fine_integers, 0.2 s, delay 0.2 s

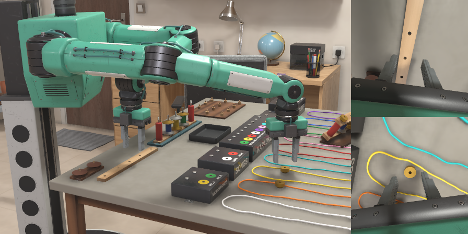R 770 -267 47, 0 0 -100, 96 26 0, 46. L 305 -230 61, 0 0 -100, 94 -35 0, 48. Base. Camera 654 -1669 569, -14 95 -27, 99 14 -2
77025,-26661,4695,19050,24962,28,4644,30461,-23000,6143,-25792,-17913,-80,4778,0,0,0

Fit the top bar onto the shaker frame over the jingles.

77022,-26660,4687,19048,24961,20,4644,29455,-23987,4792,-25846,-17894,13,4778,4,-4,-4
